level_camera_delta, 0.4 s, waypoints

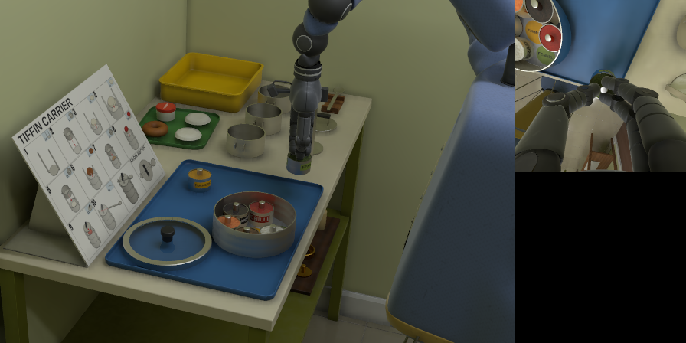R 152 874 1745, 0 100 0, 3 0 100, 0, tips 0 -11 177, 15 11 178, -15 9 178. Camera 1011, 3 47 88, 100 -6 0

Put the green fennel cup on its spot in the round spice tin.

R464498375500446499500t500503499i500497499m500498499
